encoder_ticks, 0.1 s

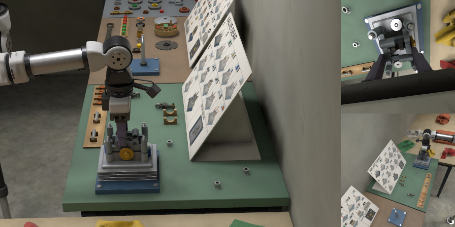R joints 89 103 -84 94 -77 95 6, 642 -344 124, 0 0 -100, 1 -100 0, 58. Torso joints 584. Base. Camera 749 -1532 890, 1 86 -51, 100 -2 -1
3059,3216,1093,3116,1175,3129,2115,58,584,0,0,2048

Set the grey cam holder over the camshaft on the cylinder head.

3059,3212,1089,3120,1171,3125,2118,48,584,0,0,2048
